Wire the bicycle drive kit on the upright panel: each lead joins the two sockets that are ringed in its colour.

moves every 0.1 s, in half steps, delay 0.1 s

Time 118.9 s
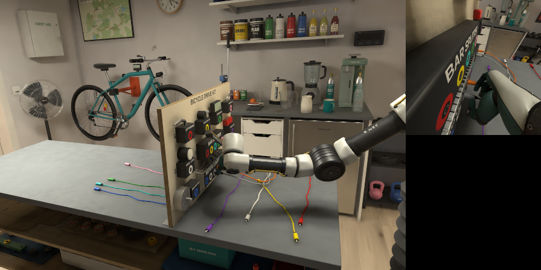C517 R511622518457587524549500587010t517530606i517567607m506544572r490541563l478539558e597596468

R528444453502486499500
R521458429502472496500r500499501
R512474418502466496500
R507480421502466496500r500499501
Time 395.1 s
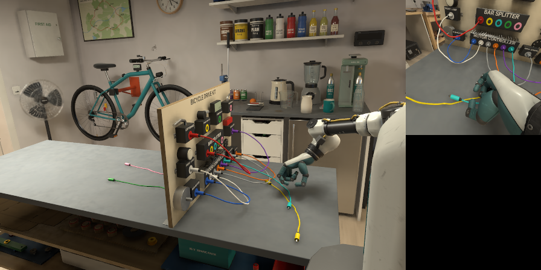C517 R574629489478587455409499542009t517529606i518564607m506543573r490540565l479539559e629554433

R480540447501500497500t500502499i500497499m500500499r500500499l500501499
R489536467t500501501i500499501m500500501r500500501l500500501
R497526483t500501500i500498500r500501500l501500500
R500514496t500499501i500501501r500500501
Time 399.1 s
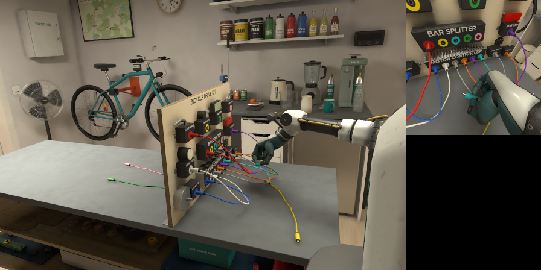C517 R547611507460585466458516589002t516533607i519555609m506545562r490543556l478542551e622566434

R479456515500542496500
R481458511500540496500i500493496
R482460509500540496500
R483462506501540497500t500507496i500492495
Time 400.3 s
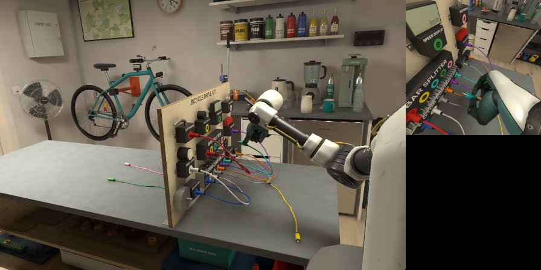C517 R535592514451587506539516591002t515533607i518555609m506545562r490543556l478542551e594585433

R441528519
R450524518502502499500
R462516514t501510494i502488492
R475506508t501507496i502491495
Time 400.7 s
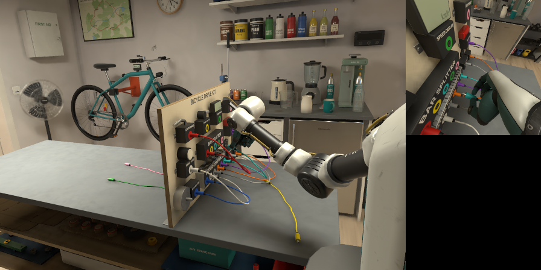C517 R523598518452587510547515587002t515534607i518555609m506545562r490543556l478542551e574589430

R488500503t501505497i501493496
hold
hold
hold
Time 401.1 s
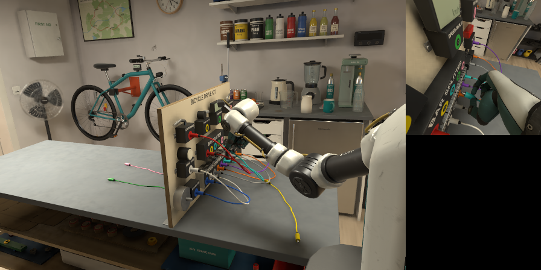C517 R520599520452587511547515587001t515534607i520555609m506545562r490543556l478542551e570588429

hold
hold
R502496496
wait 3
R485496507500496500500
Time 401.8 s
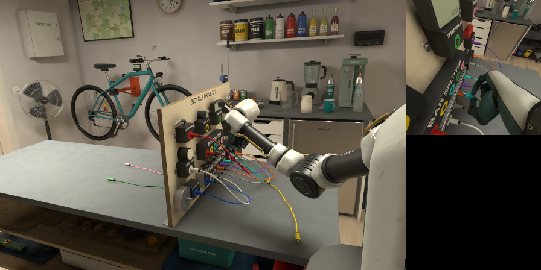C517 R520599520452587511547515587001t515534607i520555609m506545562r490543556l478542551e570588429

R474496515500494500500
R472496515
R481496507
hold
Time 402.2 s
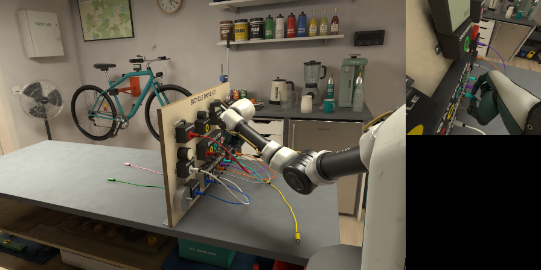C517 R516600522452587509545515588001t515534607i520555609m506545562r490543556l478542551e565585430

hold
R502496496
hold
hold
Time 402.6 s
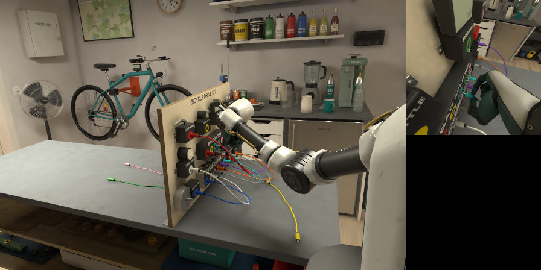C517 R515599523452587510545515588001t515534607i520555609m506545562r490543556l478542551e564585430

R498498497
R496498498501498502500
R493496500
R491496501
R491494501
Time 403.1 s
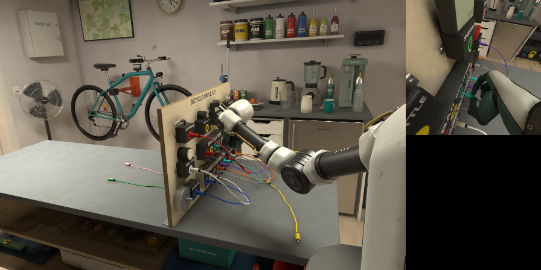C517 R514600523451587509544515589001t515534607i520555609m506545562r490543556l478542551e564584429

R495496499
R497494499
R497492499
R497490499
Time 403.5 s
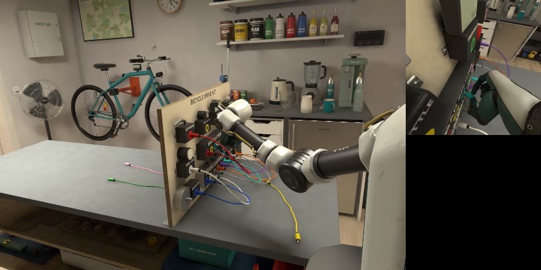C517 R513600524451587509544515589002t515534607i520555609m506545562r490543556l478542551e562584429

R497492499
hold
hold
hold
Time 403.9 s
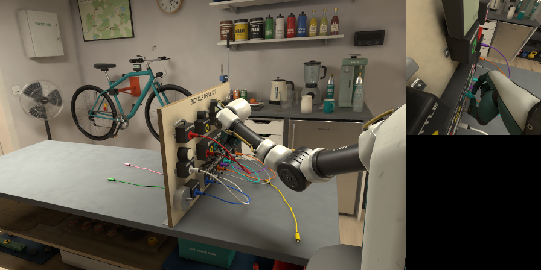C517 R513599524451587509544515589002t515534607i520555609m506545562r490543556l478542551e561583430

R489494502t501508495i501490494m500500501l500500501
R479494503t501511493i501488491
R473492502t501512493
R480494498i500487491
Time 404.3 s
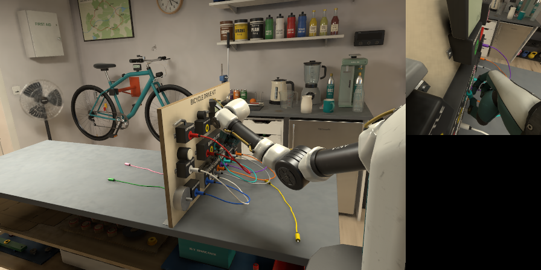C517 R511599525451587509544515589001t515534607i521555609m506545563r490543556l478542551e559581430

R485492498t504514492i501485490
Rt505517490i502482489
R499496498t506519488i503480486m500500499
R507498496t506522486i505478483
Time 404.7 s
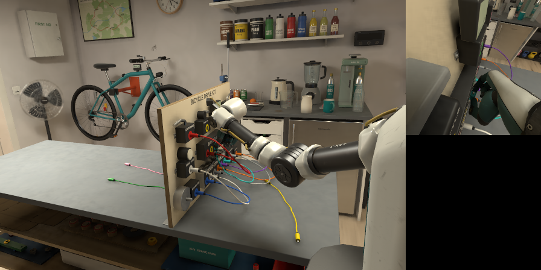C517 R509598525451587509544515588001t513534607i519556609m506545563r490543556l478542551e556579430

R508498498t507524484i506476480
Rt506525482i506475479
Rt505522485i505478483l500500499
Rt504518489i504482487m500500499r500501498l500501498
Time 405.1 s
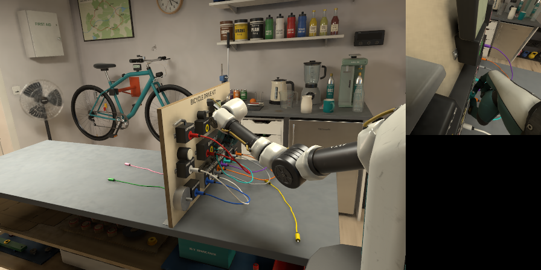C517 R509599525451587509544515589001t515534608i519555610m506545562r490543556l478542551e558580430

Rt503513492i503486491
R508498493r500500499l501500500
R520502486
R532504483
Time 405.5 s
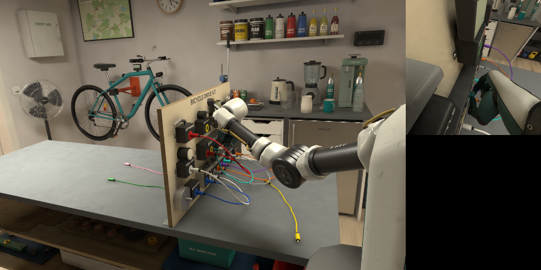C517 R510599525451587509544515589001t515534608i518555610m506545562r490544554l478543550e558581430

R534500482
R533496485
R529496483
R524496486
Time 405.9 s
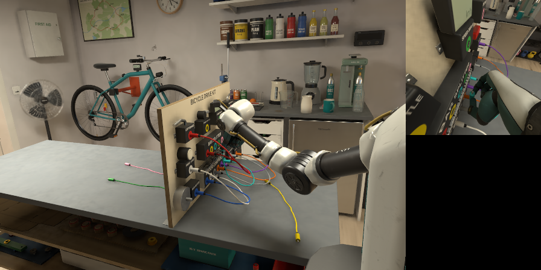C517 R516600522451587509544515589001t515533608i518555609m506545561r490543555l478542550e566586429

R513496490
hold
hold
hold
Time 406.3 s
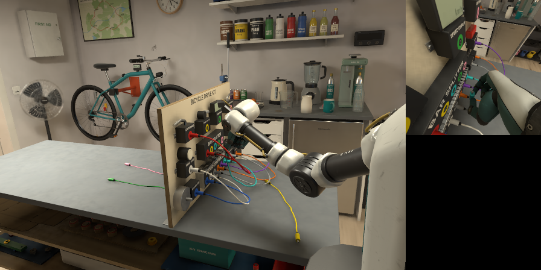C517 R519600521451587509544515589001t515533608i518555610m506545561r490543555l478542550e570587430

R508492493
R517488490
R527480486
R535472484
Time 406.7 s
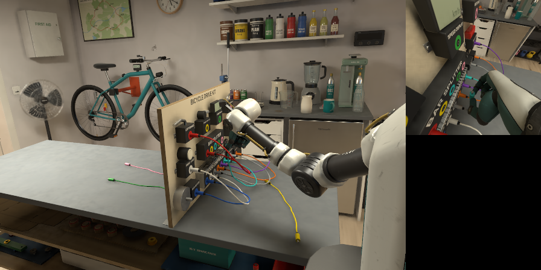C517 R521599520451587509544515589001t515533608i518555610m506545561r490543555l478542550e572588430

R544454480500498500500
R554444477499492498500t501513492m500500501r499500501
R548456478499480498500t501515491i503485490
R536478486499468498500t502517489i504483488
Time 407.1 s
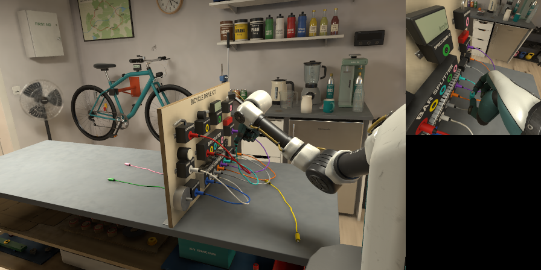C517 R530591517451587508541515590001t515534608i518555610m506545562r490543555l478542550e582587432

R524500490499462498500t502516489
R517508494499460498500t502514491i503485490
R514514492499460498500
R513518490498460501500t501513492i503486491
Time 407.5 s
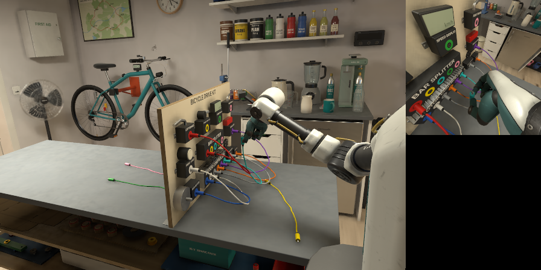C517 R534591515452588495517515597001t515534608i518555610m506545562r489543556l478542550e598582434

R512522488500460500500t502516490i504484489
R512526488501460502500t502514491i503485490
R513528487501460502500
R514530485501460502500
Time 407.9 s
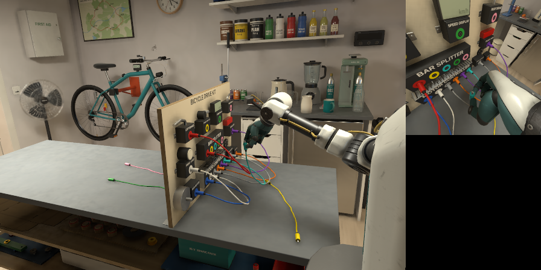C517 R537597512455588482490515598001t515534608i519555610m506545562r489543556l478542550e608577435

R516532481501460502500
R515536479502460503500t501513492i502486491
R517538478503460505500
R517538474505460504500
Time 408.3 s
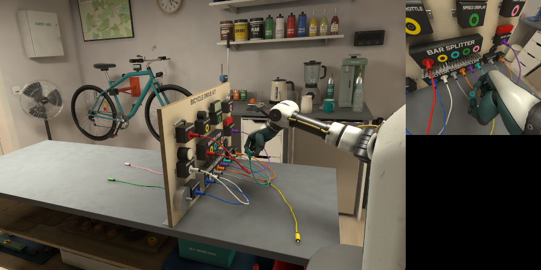C517 R540604509460587471464514592001t514534608i519555610m506545562r489543556l478542550e615572435

R519540470505462504500t502514491
R520544467505462504500t502513492i502487491
R523546465506462506500
R524550462506460506500
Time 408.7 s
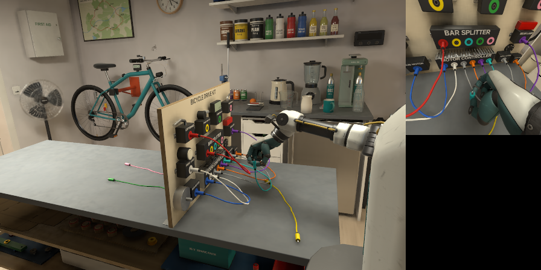C517 R544613503466587464440510580001t514534607i519555610m506545562r489543556l478542550e620570434

R525554460507462508500
R524562458507462508500
R525568460507466508500
R522572463506470506500
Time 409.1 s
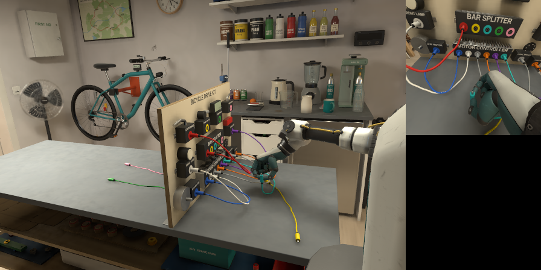C517 R549625496472587460422503562001t514534607i518555610m506545562r489543556l478542550e622570433

R515568475505482504500
R506560487
R500548496
R498534497t505511495i502490494
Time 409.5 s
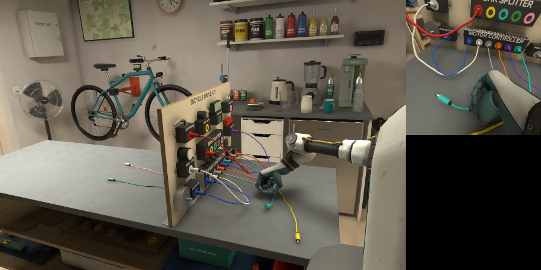C517 R552639492474587459415500553000t514539604i520549606m506545562r489543556l478542550e620577430

R499518498t505514493i503488492
Rt506517490i504485489
Rt506520487i504482486
Rt506522485i505480483
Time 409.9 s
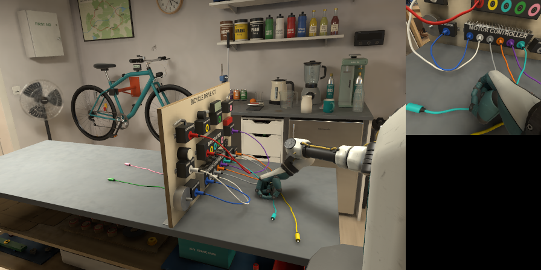C517 R551642492474587459415500553000t515539605i520549607m506545562r489543556l478542550e617581429

hold
Rt505517489i503486488m500500502r500499501l500499501
Rt504505496i501500496m500497504r500498504l500499503
Rt503493501i498513500m500499509r500499506l501498506
Rt503489502i498516501m500500506r500498508
Rt502487504m500500506
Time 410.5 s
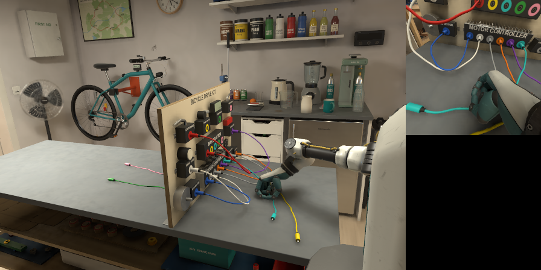C517 R552642492474588459415500553000t516540604i520551605m506543567r490541559l478541554e617581429

Rt501490502i499506501m500500502l500500503
Rt501493501m500500504r500500502l500499503
Rm500500502l500499504
Rl501499504
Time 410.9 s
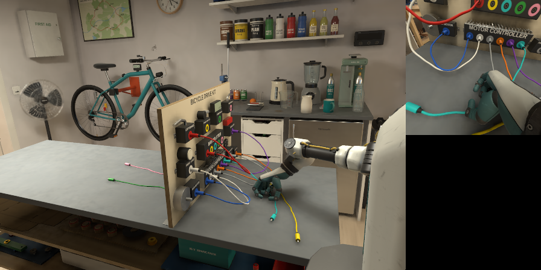C517 R551642492474588459415500553011t518528607i518564608m506544573r490540565l479540558e617581429

hold
R501494497t500499500
Rt499500500
R502490499t499501500
